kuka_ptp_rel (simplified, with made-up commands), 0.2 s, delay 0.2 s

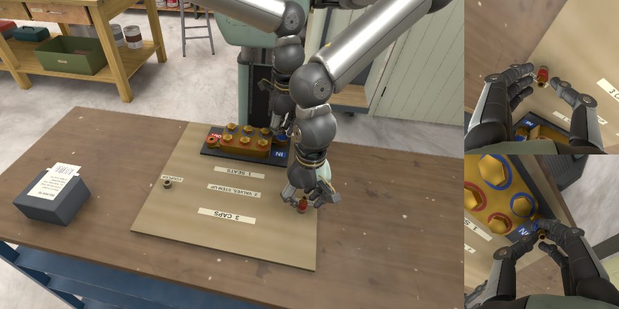R joints 108 -7 -106 101 -64 18 49, 367 130 91, -10 5 -99, -86 49 11, 9, tips 0 -13 144, 23 3 146, 0 14 147, -23 0 145. L joints 109 22 -128 83 -67 21 -89, 593 208 62, -5 8 -100, 53 -84 -9, 28, tips 0 24 145, 23 -21 147, 0 -22 147, -23 -21 146. Torso joints 741. Base. Camera 1013 140 618, -68 -18 -71, -24 97 -2

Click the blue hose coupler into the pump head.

R: PTP_REL {A1 -0.09, A2 -0.03, A3 -0.14, A4 -0.21, A5 0.06, A6 -0.01, A7 -0.20}
R: GRIP(11.4)
R: SET_thumb({thumb_x 0.0, thumb_y -2.1, thumb_z 0.0})
R: SET_index({index_x 0.0, index_y 1.1, index_z 0.0})
R: SET_middle({middle_x 0.0, middle_y 2.1, middle_z 0.1})
R: SET_ring({ring_x 0.0, ring_y 1.1, ring_z 0.0})
L: PTP_REL {A1 -0.05, A2 -0.10, A3 -0.02, A4 -0.20, A5 0.00, A6 0.08, A7 -0.09}
L: GRIP(17.1)
L: SET_thumb({thumb_x 0.0, thumb_y -1.6, thumb_z 0.0})
L: SET_index({index_x 0.0, index_y 3.4, index_z 0.1})
L: SET_middle({middle_x 0.0, middle_y 2.1, middle_z 0.0})
L: SET_ring({ring_x 0.0, ring_y 1.3, ring_z 0.0})
